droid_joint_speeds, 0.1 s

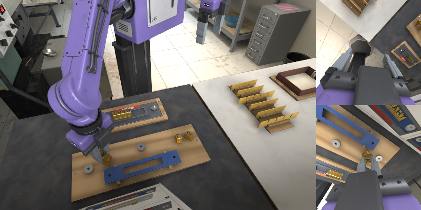R joints 138 17 -44 89 39 -59 -54, 424 -581 76, 0 0 -100, 20 -98 0, 18. L joints 130 3 73 85 102 98 -137, 416 -82 231, 0 0 -100, 0 -100 0, 94. Torso joints 692. Base. Camera 720 -665 526, -48 51 -71, 73 68 -1

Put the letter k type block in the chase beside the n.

[0.11, -0.66, -0.07, 0.82, 0.57, 0.24, 1.53, 0.89, 0.00, 0.01, 0.00, 0.00, 0.00, 0.00, -0.01, 0.00, -0.001, 0.000, 0.000, 0.00]
